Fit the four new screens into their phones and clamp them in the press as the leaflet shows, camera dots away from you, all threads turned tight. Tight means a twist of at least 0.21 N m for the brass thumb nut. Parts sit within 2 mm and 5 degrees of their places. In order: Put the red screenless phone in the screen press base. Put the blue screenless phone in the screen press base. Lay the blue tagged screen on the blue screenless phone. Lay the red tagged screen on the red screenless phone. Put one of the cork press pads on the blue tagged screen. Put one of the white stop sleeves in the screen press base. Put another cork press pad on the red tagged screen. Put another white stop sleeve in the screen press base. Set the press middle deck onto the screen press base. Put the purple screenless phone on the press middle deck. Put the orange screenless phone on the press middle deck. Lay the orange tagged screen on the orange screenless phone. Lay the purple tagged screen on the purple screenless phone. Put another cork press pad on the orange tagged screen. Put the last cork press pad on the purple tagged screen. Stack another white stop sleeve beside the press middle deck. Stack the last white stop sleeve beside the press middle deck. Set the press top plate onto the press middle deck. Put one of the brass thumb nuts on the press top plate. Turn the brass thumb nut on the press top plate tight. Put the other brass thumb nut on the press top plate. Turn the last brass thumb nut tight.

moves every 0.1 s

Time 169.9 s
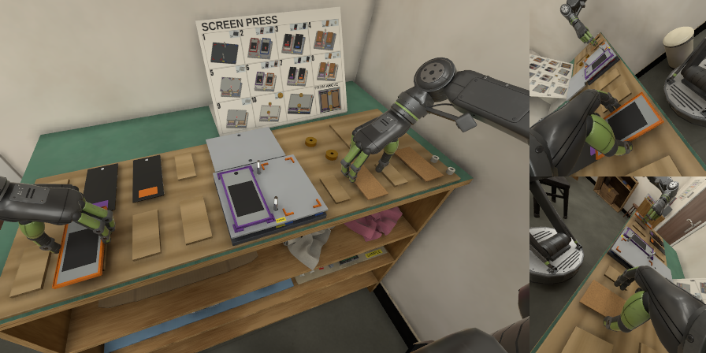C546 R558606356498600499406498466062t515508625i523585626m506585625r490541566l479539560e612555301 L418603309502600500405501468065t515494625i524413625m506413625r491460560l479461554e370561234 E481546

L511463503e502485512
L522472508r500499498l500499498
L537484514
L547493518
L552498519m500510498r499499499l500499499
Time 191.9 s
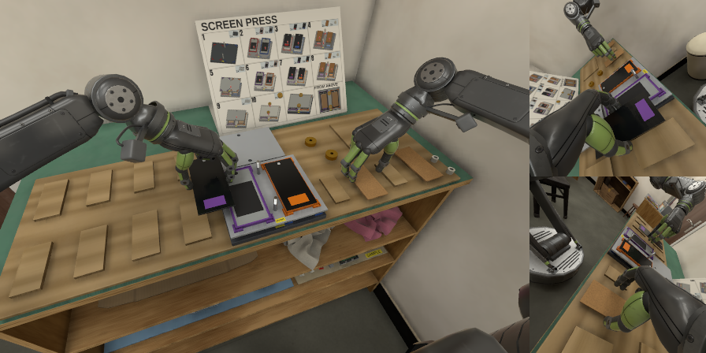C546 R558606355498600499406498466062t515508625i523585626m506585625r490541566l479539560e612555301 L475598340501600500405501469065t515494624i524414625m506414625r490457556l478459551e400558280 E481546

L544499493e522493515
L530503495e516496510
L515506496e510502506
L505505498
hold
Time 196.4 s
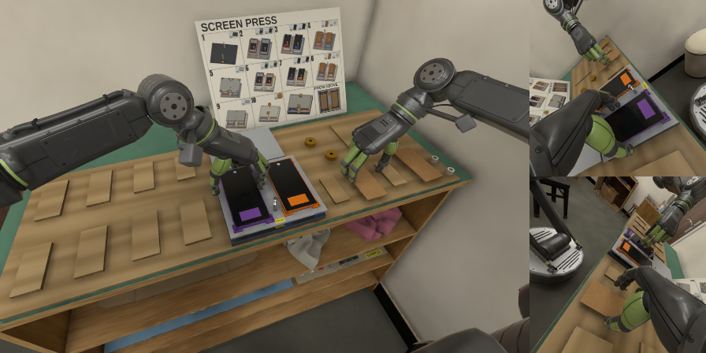C546 R558606355498600499406498466062t515508625i523585626m506585625r490541566l479539560e612555301 L486600338493600497406492468076t515499624i524408625m507408625r490460566l478461559e409555286 E481546

L483498518
L481499519500500501500
L481499519
L481499520500500501500
L482499519e509497505
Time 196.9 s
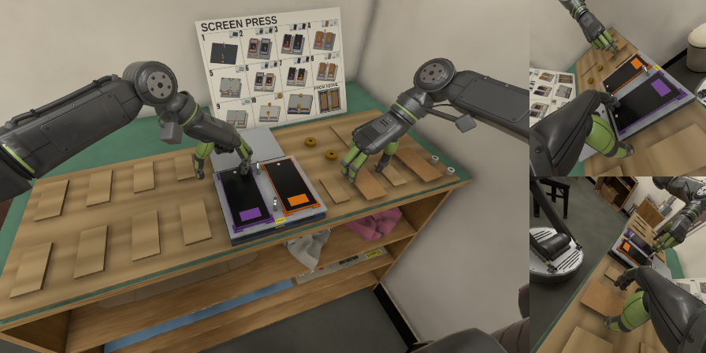C546 R558606355498600499406498466062t515508625i523585626m506585625r490541566l479539560e612555301 L477600349491600497406491468076t515499624i524408625m507408625r490460566l478461559e412556287 E481546

L484498518500500501500
L485499515
L491502509
L495505503
L498504499
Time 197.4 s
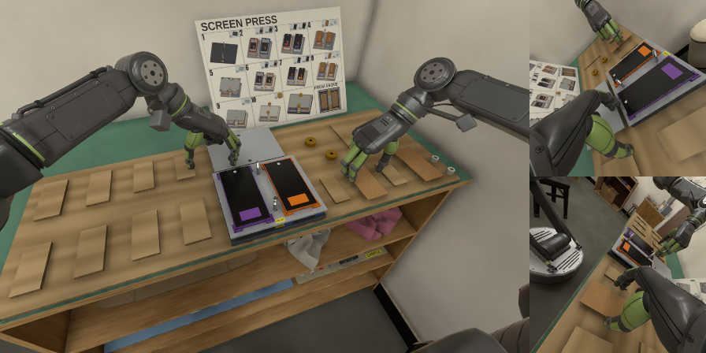C546 R558606355498600499406498466062t515508625i523585626m506585625r490541566l479539560e612555301 L471601356491599497406490469076t515499624i524408625m507408625r490460566l478461559e415555288 E481546

L500501497
L501499495
L501499494
hold
hold
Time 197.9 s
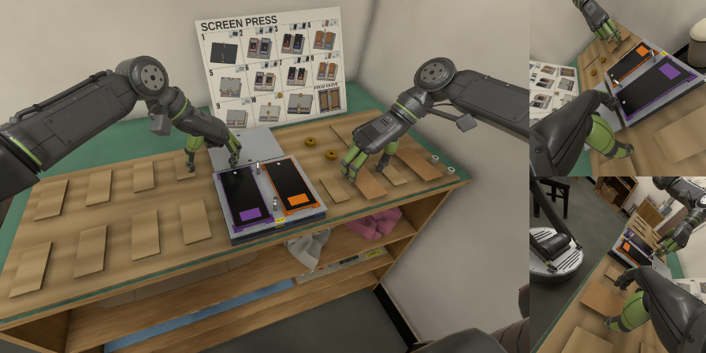C546 R558606355498600499406498466062t515508625i523585626m506585625r490541566l479539560e612555301 L471601355490599497406490468076t515499624i524408625m507408625r490460566l478461559e413556288 E481546

L499496500
L500494500
L505494495
L511496489
L515498484500500499500
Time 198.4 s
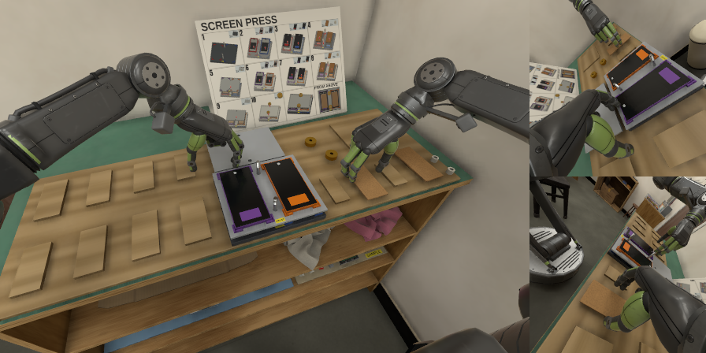C546 R558606355498600499406498466062t515508625i523585626m506585625r490541566l479539560e612555301 L474600353490599497406490468076t515499624i524408625m507408625r490460566l478461559e413555287 E481546

L517499482
L518500481500500499500e496498498
L518500481e497496499
L518499481501500499500
L518499482501500498500
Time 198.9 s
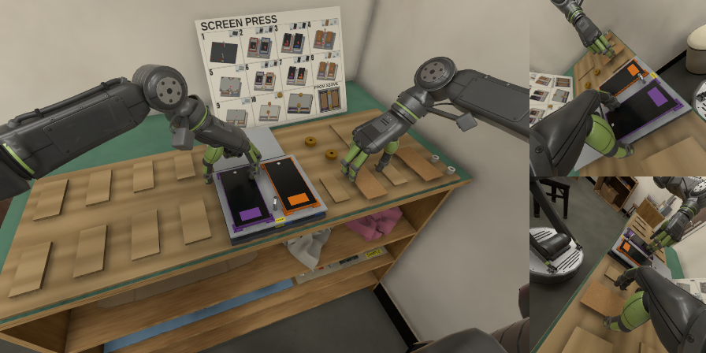C546 R558606355498600499406498466062t515508625i523585626m506585625r490541566l479539560e612554301 L484600344492600497406491468076t515499624i524408625m507408625r490460566l478461559e411554286 E481546

L515500484
L511501487
L506503492
L501505495
L498504496
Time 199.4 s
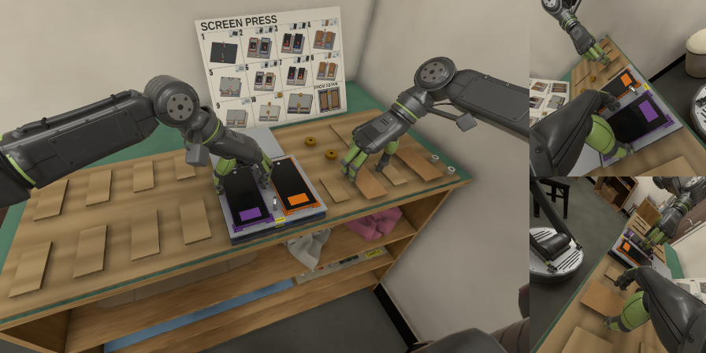C546 R558606355498600499406498466062t515508625i523585626m506585625r490541566l479539560e612554301 L489601338493600498405493468076t515499624i524408625m507408625r490460566l478461559e410555286 E481546

L497502496
L497501495
L497500495
L498499495
L499498495
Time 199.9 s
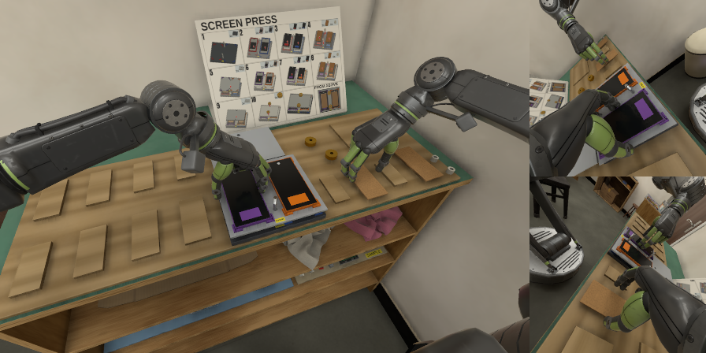C546 R558606355498600499406498466062t515508625i523585626m506585625r490541566l479539560e612554301 L488602337493600498405493468076t515499624i524408625m506407625r490460566l478461559e409556285 E481546

L500496496
L501493498
L502494499
L501496500
hold
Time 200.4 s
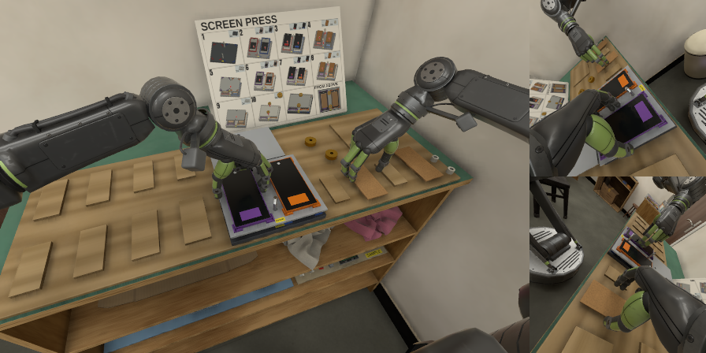C546 R558606355498600499406498466062t515508625i523585626m506585625r490541566l479539560e612554301 L488600336493600497405493468076t515499624i524408625m506408625r490460566l478461559e409555285 E481546

hold
hold
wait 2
R500505499501501500500 L499489498
R500511499t500504500i500496500m500495500 L498479498
R500512498t500510500 L494473496500499500500e496483497
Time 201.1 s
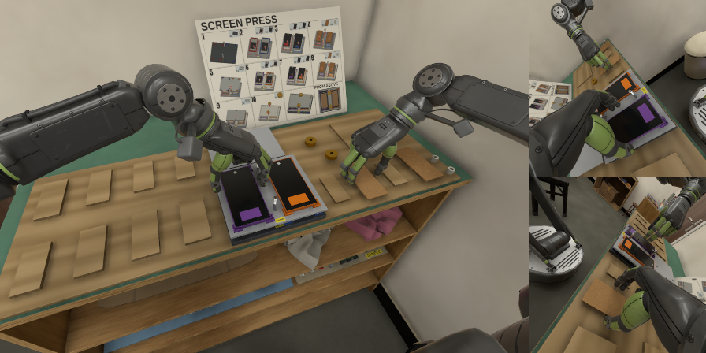C546 R558609355498600500406498467058t515510625i523583626m506583626r490541566l479539560e612555300 L488595336493600498405493468076t515499624i524408625m507408625r490460566l478461559e409553285 E481546

R500509498i500496500m500495500 L487473493500496500500
Rt500503500i500495500m500495500 L476481489501487499500
R499500499t500499500i500499500m500499500 L468491485501477499500
Rt501506499i500497500m500497499r500500499l500500499 L459498482501472499500
Rt501513498i500496499m500495498r500500497l501500497 L454499480501471499500
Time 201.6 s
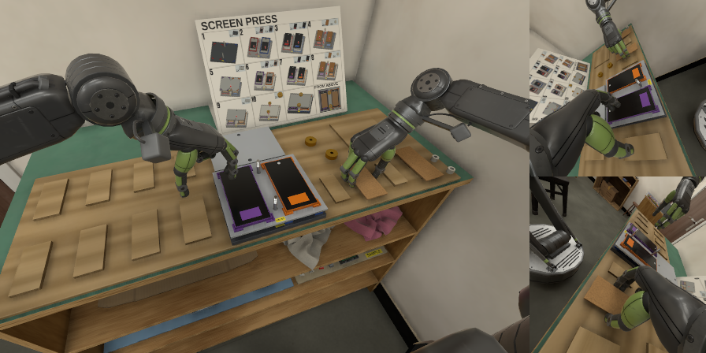C546 R558611355498600500406498467051t515514625i523580626m506580625r490541565l478539559e612556301 L472588329495600497422494437076t515499624i524408625m507408625r490460566l478461559e395545275 E481546

Rt501517497i500494499m500493498 L452499478501470500500e463491461
Rr500500497l501501497 L452499478501470500500e468489460
Rt501517497i499492499m500492499r500500497 L452499478501470499500
Rm500491499l500500498 L451500478501470499500
Rr500500497l500500498 L451500478501470500500
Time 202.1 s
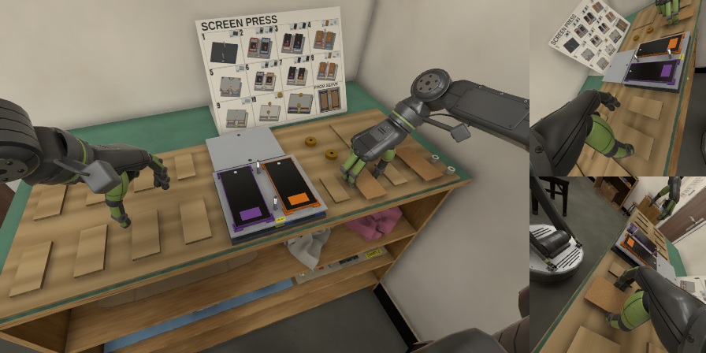C546 R558611356498600500406498467049t515515624i523579625m506579625r490541561l479540555e612556301 L446589318498600498468498405076t515499624i524408625m507408625r490460566l478461559e377543253 E481546

Rl500500498 L451499479500470500500
L451499479500470499500
Rr500501497l500501498 L452499479501470499500e488501463
L455499479501472500500
R500499499 L462500482500476500500
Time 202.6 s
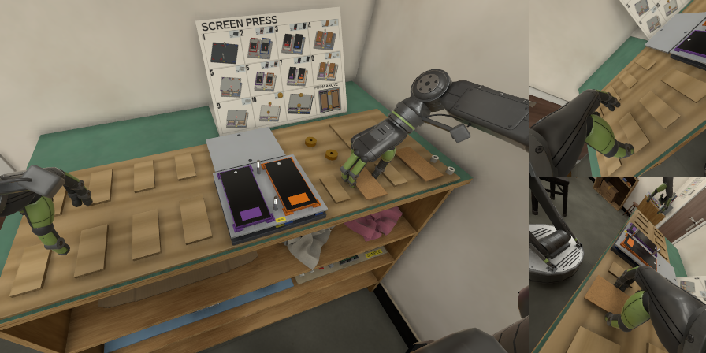C546 R558611356498600500406498467049t515515624i523579625m506579625r490541557l478541552e612556301 L421589307500600500522500402076t515499624i524408625m507408625r490460566l478461559e370544232 E481546

L475504488500484500500
Rr499501499l500501499 L487508494500492501500
L495506498
L499502499
hold
hold
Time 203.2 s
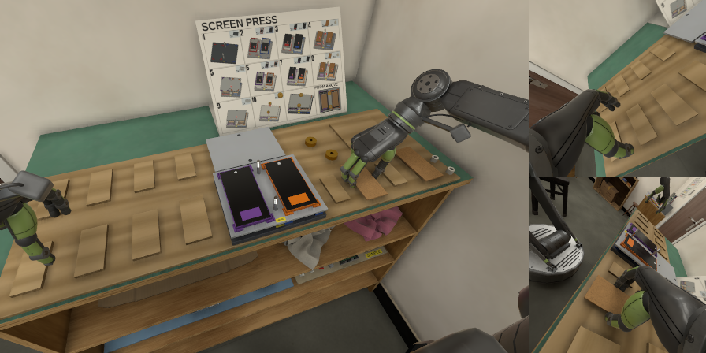C546 R558611356498600500406498467049t515515624i523579625m506579625r490542556l478542551e612556301 L416591305500600500532500405076t515499624i524408625m507408625r490460566l478461559e369546227 E481546

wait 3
R500500500
hold
hold
R500490500
R500479500
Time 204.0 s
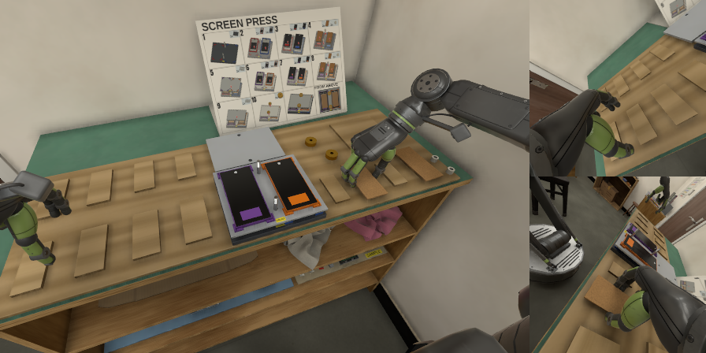C546 R558610356498600500406498467049t515515624i523580625m506579625r490542556l478542551e612556301 L416591305500600500532500405076t515499624i524408625m507408625r490460566l478461559e369546228 E481546

R497469499
R492466497
R478473494
R463485492
R453493491
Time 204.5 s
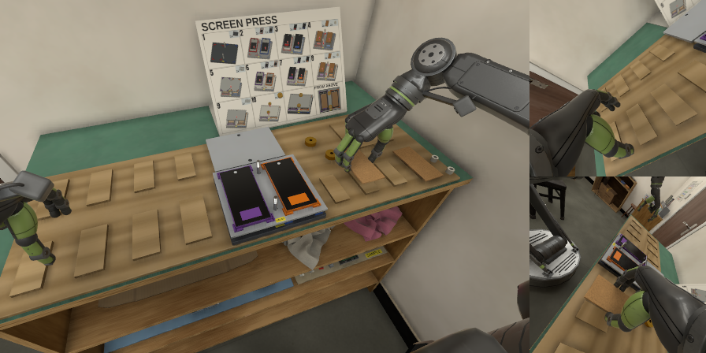C546 R549597354498600500406499467049t515515624i523580625m506579625r490542556l478542551e611553303 L416591305500600500532500405076t515499624i524408625m507408625r490460566l478461559e368546228 E481546

R449497490
R447499489500500500500e482497518
R447499489e480496519
R451499489e478496519
R457500490e479498517
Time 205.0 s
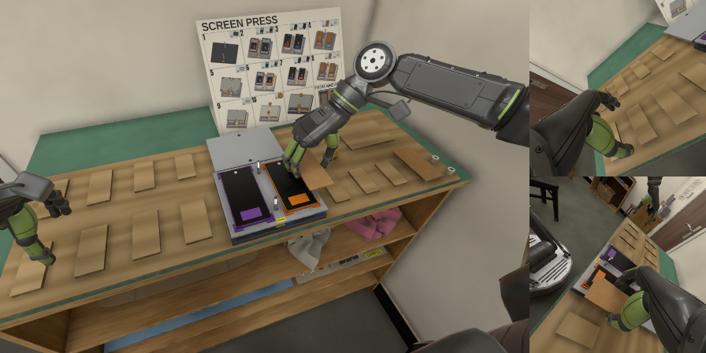C546 R522596349499600500406499467049t515515624i523580625m506579625r490542556l478542551e601551313 L416591305500600500532500405076t515499624i524408625m507408625r490460566l478461559e369546227 E481546

R471503493
R485505496
R495505498
R499503499t500516498m500491498r500501500
hold
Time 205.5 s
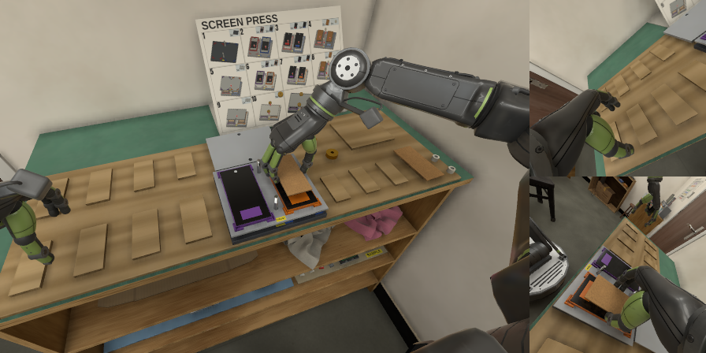C546 R513598347499600500406499467049t515515624i523579625m506579625r490542556l478542551e597552316 L416591305500600500532500405076t515499624i524408625m507408625r490460566l478461559e369546227 E481546

hold
hold
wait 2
R501502498500498500500
R501505498500497501500
R501506499
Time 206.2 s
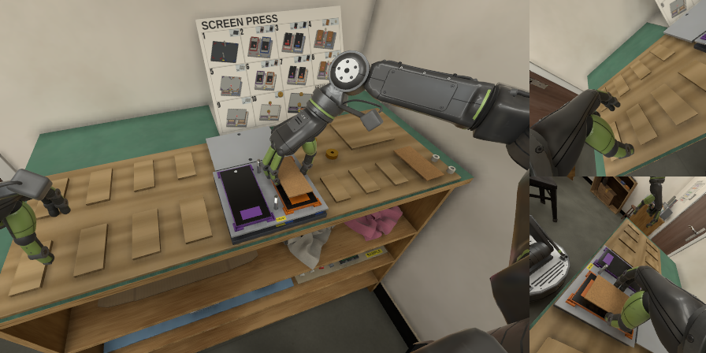C546 R514599347499600500406499465049t515515624i523579625m507579625r490543556l478542551e597552316 L416591305500600500532500405076t515499624i524408625m507408625r490460566l478461559e369546227 E481546

R501504499t500513499i500494500m500493499
R501502499t500504500i500498500m500498500
Rt500499500i500501500m500501500
Rt500497500i500503500m500503500
R500499499t500495500i500505500m500505500
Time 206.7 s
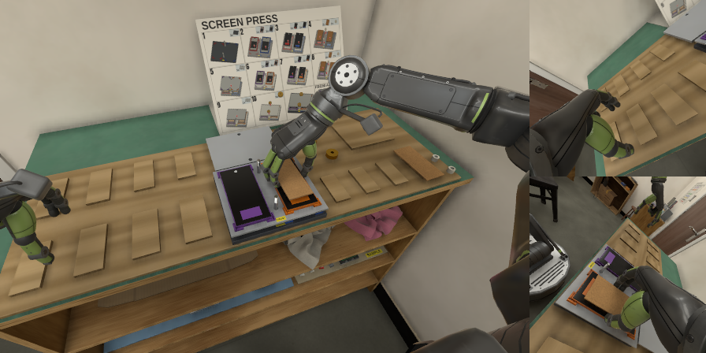C546 R514601347498600500406498465053t515513625i524581625m507581626r490543556l478542551e597553316 L416591305500600500532500405076t515499624i524408625m507408625r490460566l478461559e369546227 E481546

Rt500495500i500505500m500505500r500498503l500498504
Ri500502500m500502500r500498507l500499503
Rt500499500r500500505l501498505
Rr500500502l501500503
Rr500500502l500500503
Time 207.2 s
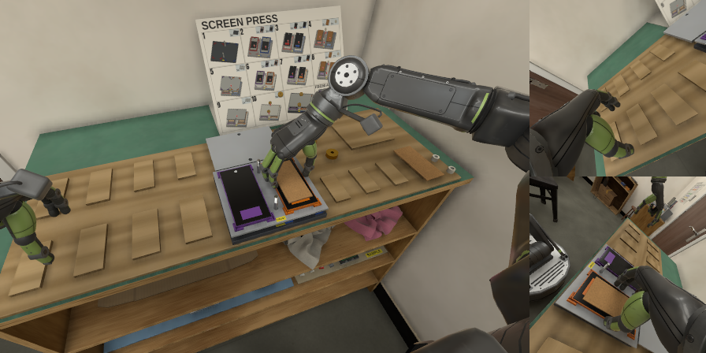C546 R514601347498600500406498465062t515508625i524585625m507585626r490541562l478540556e597553316 L416591305500600500532500405076t515499624i524408625m507408625r490460566l478461559e369546227 E481546

Rl500500502
Rr500500502
Rr500500502l501500501
Rl501500501
hold
Rr500499501l500499501
hold
R501498500m500501500
R504491500
R508484501500502500500
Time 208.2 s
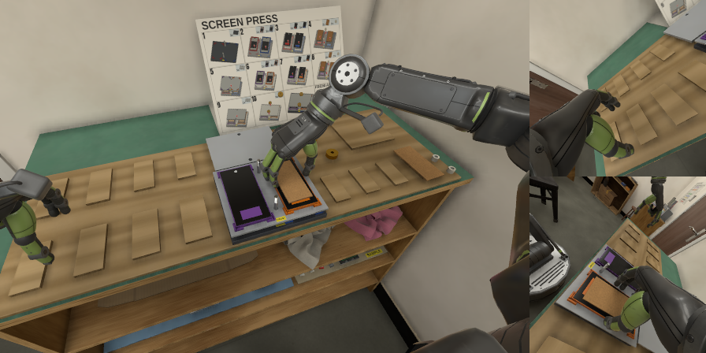C546 R514600347498600500406498465062t515509625i524585625m507585626r490540566l478539559e597553316 L416591305500600500532500405076t515499624i524408625m507408625r490460566l478461559e369546227 E481546

R514487503500513500500
R519495504500525499500
R524499506500531499500e529495474
R527499507500532500500
R529499507500532500500
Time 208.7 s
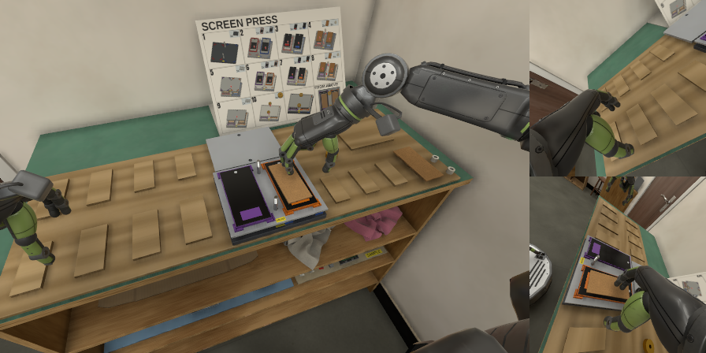C546 R525597350499600500400499507062t515509625i524585625m507586626r490540566l478539559e609551306 L416591305500600500532500405076t515499624i524408625m507408625r490460566l478461559e369546228 E481546

R529500507500532500500
R529499507500532500500
R529498507500532500500
R529498507500532499500
R528499507500532499500
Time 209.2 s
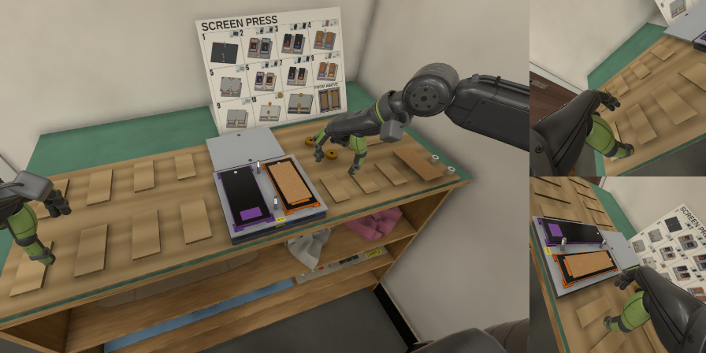C546 R539597354499600500418499558062t515509625i524585625m507586626r490540566l478539559e619552292 L416591305500600500532500405076t515499624i524408625m507408625r490460566l478461559e369546228 E481546

R528499507500532499500
R529499507500532500500
R529499507500532500500
R529499508500532500500
R528499508500532499500
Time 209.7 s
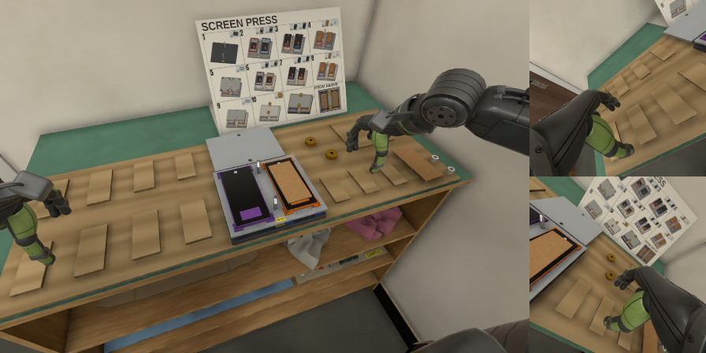C546 R555597358500600500465500594062t515509625i524585625m507586626r490540566l478539559e622553286 L416591305500600500532500405076t515499624i524408625m507408625r490460566l478461559e369546228 E481546

R528499508500532499500
R528499508500532500500
R529499507500532500500
R529499507500532499500
R528499508500532499500
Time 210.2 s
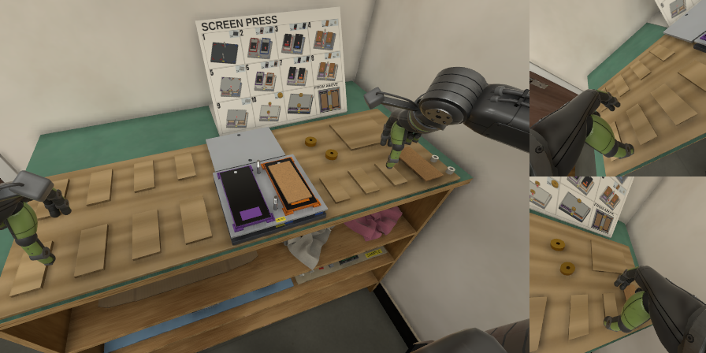C546 R573597363500600500530500595062t515509625i524585625m507586626r490540566l478539559e621553287 L416591305500600500532500405076t515499624i524408625m507408625r490460566l478461559e369546228 E481546

R527500508500532500500
R528500507500532500500e493495512 Le500500499
R528499507500532499500
R528497508500532499500
R524500507500532499500
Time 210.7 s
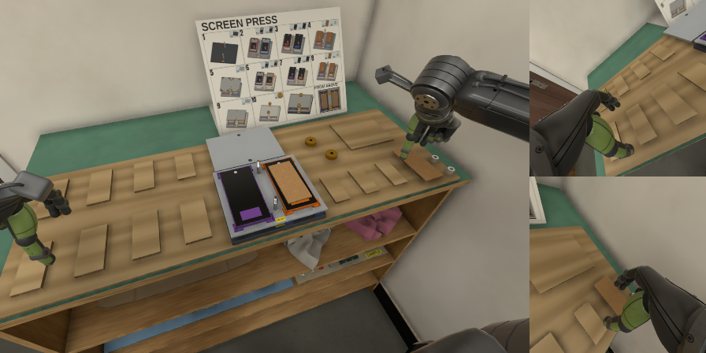C546 R586597367500600500575500566062t515509625i524585625m507586626r490540566l478539559e618552293 L416591305500600500532500405076t515499624i524408625m507408625r490460566l478461559e369546228 E481546

R520502505500530499500
R517508504500521499500
R514514503500510500500
R509517501
R503514499501501500500
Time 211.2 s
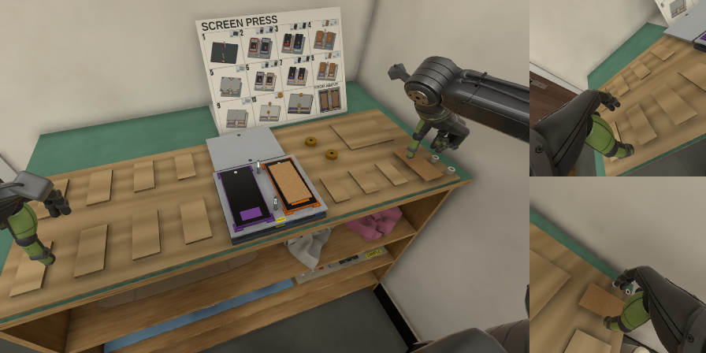C546 R597603370500600500595500533062t515509625i524585625m507586626r490540566l478539559e615553298 L416591305500600500532500405076t515499624i524408625m507408625r490460566l478461559e369546227 E481546

R500509499
R499504500
hold
hold
hold
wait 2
